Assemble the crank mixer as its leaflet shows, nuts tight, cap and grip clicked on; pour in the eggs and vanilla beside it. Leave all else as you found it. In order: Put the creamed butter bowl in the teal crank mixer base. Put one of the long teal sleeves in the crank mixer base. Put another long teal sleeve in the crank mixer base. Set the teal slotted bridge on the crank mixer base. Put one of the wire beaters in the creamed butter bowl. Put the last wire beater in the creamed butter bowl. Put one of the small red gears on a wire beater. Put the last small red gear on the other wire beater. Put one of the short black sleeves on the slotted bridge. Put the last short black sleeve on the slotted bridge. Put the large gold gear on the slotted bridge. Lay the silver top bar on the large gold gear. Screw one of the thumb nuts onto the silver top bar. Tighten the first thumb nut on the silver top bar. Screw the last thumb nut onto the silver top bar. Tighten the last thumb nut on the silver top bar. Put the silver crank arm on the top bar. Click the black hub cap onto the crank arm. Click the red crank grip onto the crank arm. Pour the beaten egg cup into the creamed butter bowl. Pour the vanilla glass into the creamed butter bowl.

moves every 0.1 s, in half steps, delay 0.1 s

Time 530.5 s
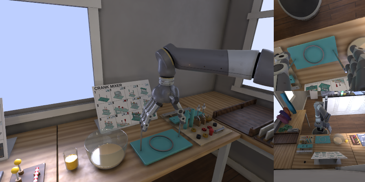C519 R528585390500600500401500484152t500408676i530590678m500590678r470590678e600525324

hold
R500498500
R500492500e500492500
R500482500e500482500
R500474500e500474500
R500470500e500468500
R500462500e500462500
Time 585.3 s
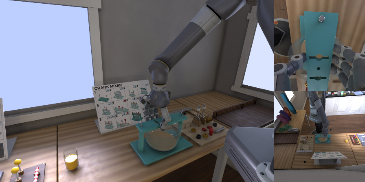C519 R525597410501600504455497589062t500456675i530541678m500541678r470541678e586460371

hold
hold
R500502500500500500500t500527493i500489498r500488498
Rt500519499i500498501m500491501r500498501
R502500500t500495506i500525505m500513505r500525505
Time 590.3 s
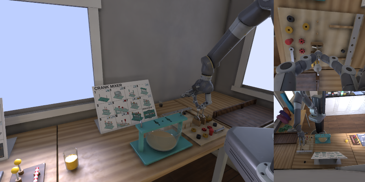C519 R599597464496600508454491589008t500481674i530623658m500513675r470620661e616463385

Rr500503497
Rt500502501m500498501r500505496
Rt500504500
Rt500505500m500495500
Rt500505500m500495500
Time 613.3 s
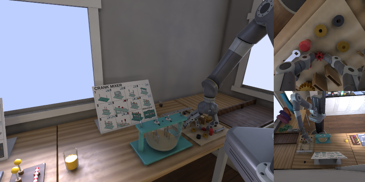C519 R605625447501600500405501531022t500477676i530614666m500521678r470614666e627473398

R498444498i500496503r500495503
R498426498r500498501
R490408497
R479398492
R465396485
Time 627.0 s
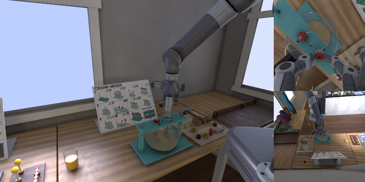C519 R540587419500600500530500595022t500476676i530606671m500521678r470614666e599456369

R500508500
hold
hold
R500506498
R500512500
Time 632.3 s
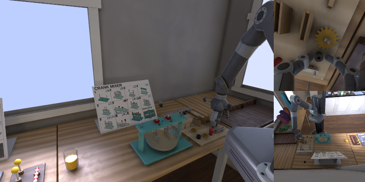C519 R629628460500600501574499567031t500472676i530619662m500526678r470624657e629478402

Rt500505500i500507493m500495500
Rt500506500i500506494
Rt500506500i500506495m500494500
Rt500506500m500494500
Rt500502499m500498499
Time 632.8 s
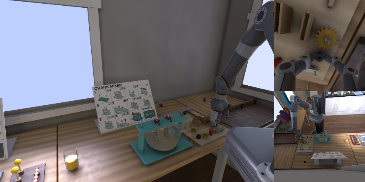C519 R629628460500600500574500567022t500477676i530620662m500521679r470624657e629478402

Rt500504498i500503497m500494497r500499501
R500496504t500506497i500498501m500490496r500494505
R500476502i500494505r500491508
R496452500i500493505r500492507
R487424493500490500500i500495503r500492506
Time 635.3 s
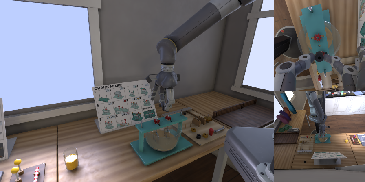C519 R530576413501600501476499597020t500477676i530606671m500521678r470606671e601454365

R402512452500476502500t500504499i500503498r500503498
R420514461498486502500t500503499
R445512473
R469508485500500502500t500504499i500500501m500494498r500500501
R483506491i500498501m500495499r500498501
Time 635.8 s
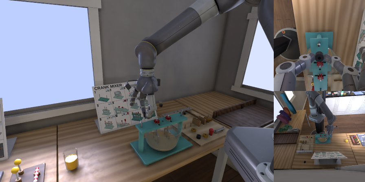C519 R508579402501600500462500592020t500477676i530610668m500521678r470610668e588460372

R492504497t500503499i500499501r500499501
R496504500
Ri500502499m500495498r500502499
hold
R502500498
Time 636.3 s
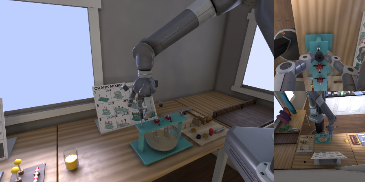C519 R507580401500600500462500592020t500477676i530609669m500521678r470609669e587461373

hold
R500500500
R494502495
R487506489
R487504491
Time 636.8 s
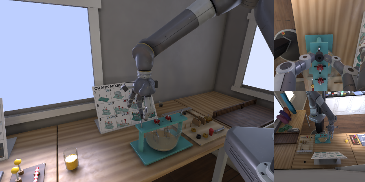C519 R505581400500600500462500592020t500477676i530610669m500521678r470609669e586461373

R494502495
R498508498
R500514500
R500516500
R502516500
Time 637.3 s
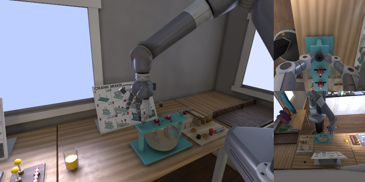C519 R504583400500600500462500592020t500477676i530610669m500521678r470609669e585462374

R502520500
R500524500
R500526500
R500524500
R500516500
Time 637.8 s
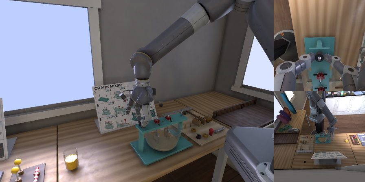C519 R504589399500600500462500592020t500477676i530610669m500521678r470609669e583464376

R500510500
R500506500
R502504500
hold
hold
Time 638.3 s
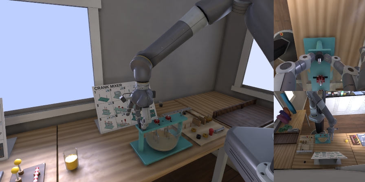C519 R504592399500600500462500592020t500477676i530610669m500521678r470609669e582465377

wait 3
Rt500501499m500498499
R500498500t500499500m500499500
R500496500t500498500m500501500
R500494500t500497500m500503500
R500478500t500496500m500504500
R502460500t500496500i500504497m500504500r500504497
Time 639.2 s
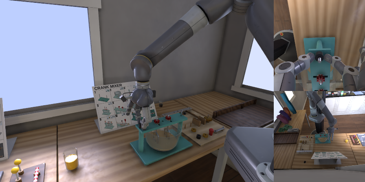C519 R504591399500600500462500592025t500475676i530610669m500523678r470609669e582465377

R508444501i500509493r500509493
R523436508i500511492r500511491
R558450519500498500500i500510492r500510492
R591472530500496500500i500506495r500507495
R610484537498494498500i500503497r500504497
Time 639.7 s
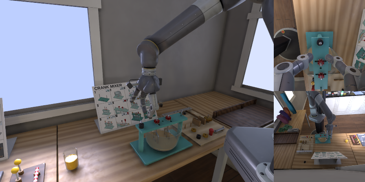C519 R513577402499600501461499592031t500471676i530622660m500526678r470622659e591458370

R612488539498492498500i500502498
R612492539500490498500
R614494536500490498500
R616496538500488498500
R614500538500486498500
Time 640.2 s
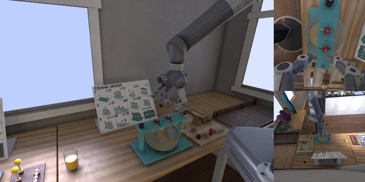C519 R545574413499600501452499588031t500471676i530624657m500526678r470624657e606451358

R612506539500486498500
R612514539500486498500
R610528537498486498500
R601546533500486498500
R581572527500488498500
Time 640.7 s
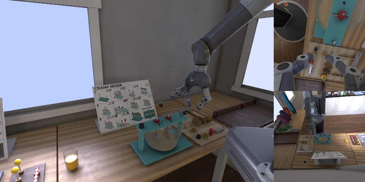C519 R576579424499600500440500580031t500471676i530624657m500526678r470624657e613449354

R562594521500490498500
R537606513502490500500
R519610506502492500500e510538589
R504598502e501540582
R500578500502498500500
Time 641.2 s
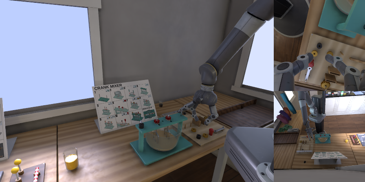C519 R589606428500600499433500575032t500471676i530624657m500526678r470624657e618456374

R498550498
R498530498
R498518498
R500512500
hold
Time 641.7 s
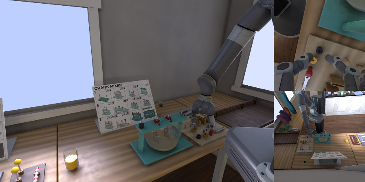C519 R589617427500600500433500574032t500471676i530624657m500526678r470624657e616463385

hold
hold
R498518500
R496536500
R496538502
R500532500
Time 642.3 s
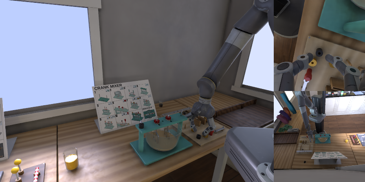C519 R588622428499600500433500574032t500471676i530624657m500526678r470624657e614465389

R500522498
R500512500
R500506500
R500504500
R500502500
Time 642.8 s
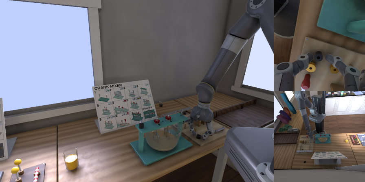C519 R588627428499600500433500574032t500471676i530624657m500526678r470624657e612468393

hold
hold
Rt500506500m500495500
hold
Rm500495500
Rt500506500m500495500
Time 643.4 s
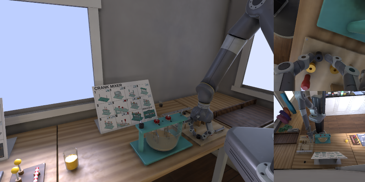C519 R588627428500600500433500574025t500475676i530624657m500523678r470624657e612469393

Rt500506500m500495500
Rt500502499m500497499
Rt500504498i500495504m500492497r500496504
Rt500505498i500493506m500490496r500493506
R500490500t500507497i500492506m500489496r500493506
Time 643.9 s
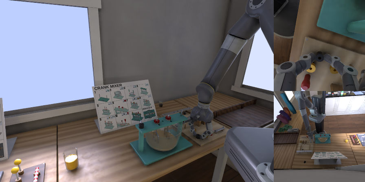C519 R588627428499600500433500574019t500478676i530623658m500521678r470623658e612469393

R500468500i500492506r500492506
R500438498t500506498i500492506m500490497r500492506
R500410498i500492505r500492506
R494394501500504500500i500492505r500492505
R486384503500510498500i500492505r500494504
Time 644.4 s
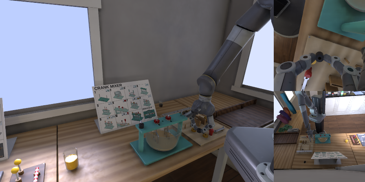C519 R588611428500600501433499574018t500479676i530609668m500520678r470611668e617458378

R472384504498512498500i500492505r500496502
R458386504498514500500i500492504r500495503
R440400505498514500500i500492504
R420422507498514500500i500494503r500496502
R416454509498510500500
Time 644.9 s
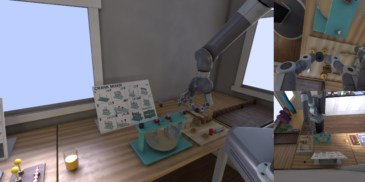C519 R579583428500600501442499581018t500479676i530598674m500520678r470603673e614451361

R430486506498506500500
R452506504r500497501
R472510502
R486510501r500497501
R496506500r500496501
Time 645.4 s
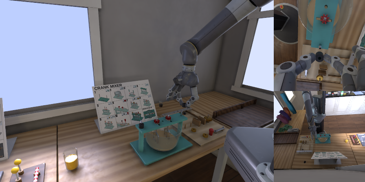C519 R563579430501600500446500584018t500479676i530595676m500520678r470598675e611453365

R500504500
hold
hold
hold
R493502493
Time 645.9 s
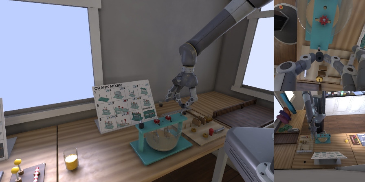C519 R562580430500600500446500584018t500479676i530595676m500520678r470594676e610453366

R487506487
R487504489
R494504495
R498508498
R500514500
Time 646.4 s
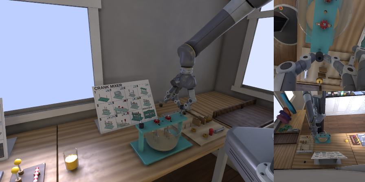C519 R560581428500600500446500584018t500479676i530595676m500520678r470594676e610453366

R500516500
R500516500
R502518500
R502524500
R500526500
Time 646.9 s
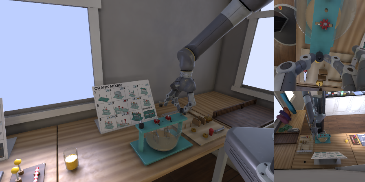C519 R560586428500600500446500584018t500479676i530595676m500520678r470594676e609454369

R498524500
R500518498
R500510500
R500506500
hold
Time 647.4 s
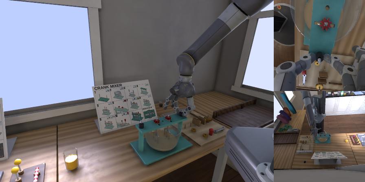C519 R560591428500600500446500584018t500479676i530595676m500520678r470594676e608456373

R500502500
hold
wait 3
Rt500503499m500495498
R500498500t500499500m500499500
Rt500498500m500501500
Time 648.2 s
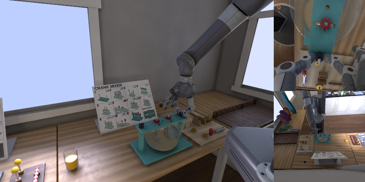C519 R560592428500600500446500584019t500478676i530595676m500520678r470594676e608456373

R500494500t500497500m500503500
R502478500t500497500m500504500
R502462500t500495500i500508496m500505500r500509496
R502452500i500518490r500519490
R509452507i500520488
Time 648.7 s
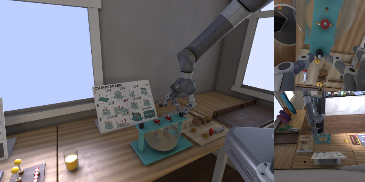C519 R560586428500600500446500584029t500473676i530599674m500525678r470599674e609455369

R530476523i500518488r500516489
R556506539500502500500i500513490r500513490
R575526554500502502500i500508493r500510492
R588534563502504502500i500505496r500506495
R592536566504504502500r500504497
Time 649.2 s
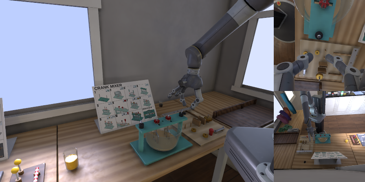C519 R574584438499600501447499585032t500471676i530622659m500527678r470622659e613454369

R592538566506504503500i500501499
R592540564506506503500e542522543
R592540562506506501500i500500499
R590540565506506501500i500504496
R588542563506506501500i500505496
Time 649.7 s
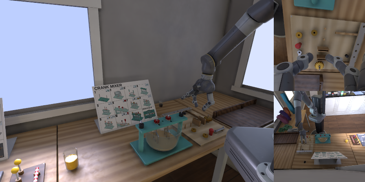C519 R599596456497600505452494587032t500471676i530620661m500527678r470625657e623460381

R583544559506504501500
R579542555
R562536543504502500500i500501499
R543528530
R522516518502500500500
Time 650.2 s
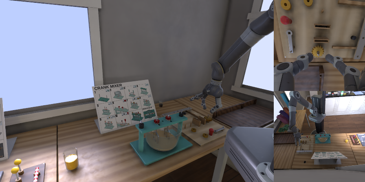C519 R620607471496600508455491589032t500471676i530625657m500527678r470625657e634470393

R511510509
R504508504
R502506502
hold
hold
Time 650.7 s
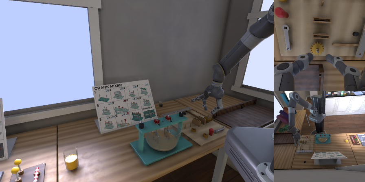C519 R623610473496600509454490588032t500471676i530625657m500527678r470625657e636473396

hold
R500516498t500505500m500494500
R500534498
R500540500t500502500m500498500
R500534500t500504499i500498502m500494498r500498502
R500522500t500501500i500499500m500499500r500500501
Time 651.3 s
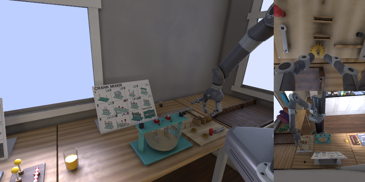C519 R622616473496600509454490589024t500475676i530625657m500522678r470625657e636476399

R500512500t500503499i500499501m500495498r500498501
R500506500t500506498i500495504m500492497r500495504
R498504498t500501500i500504496m500501500r500502498
Ri500503497m500504502r500503497
R500500500r500503497
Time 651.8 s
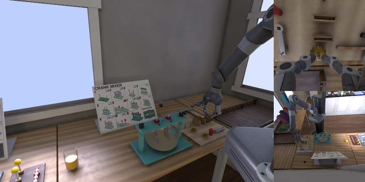C519 R622619473496600509455490589013t500479675i530621660m500515676r470618663e636478401

Rr500505496
Rr500507494
Rt500503500m500496500
R500500500t500504500m500495500r500504496
Rm500495500
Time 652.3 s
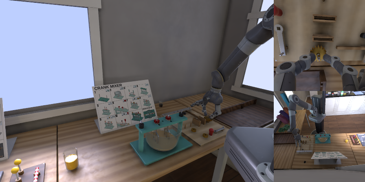C519 R622619473496600509454490588016t500479675i530624657m500519678r470624658e636478401

Rt500504501m500495500
Rt500504501m500495500
Rt500504500m500494500
Rt500501500m500494500
Rt500502499m500498499
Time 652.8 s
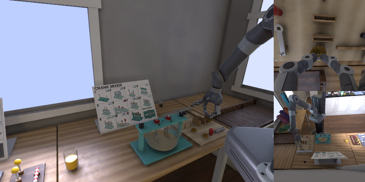C519 R622619473496600509454490588005t500483676i530624657m500512679r470625657e636478401

Rt500509496i500497503m500488494r500497503
Rt500516493i500493506m500478488r500493506
R500496500t500520491m500472485r500493506
R498478498i500492506r500492506
R492456495i500492506r500492506
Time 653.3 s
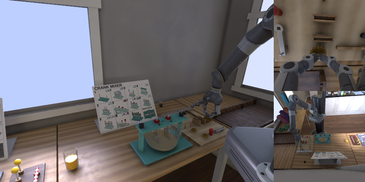C519 R622619473496600509454490588001t500486675i530618663m500510678r470618662e636478401

R472436480i500492506r500492506
R453422468i500492505r500492505
R438420457i500492505r500492505
R426424452i500493504r500492505
R419430447i500492504r500492505
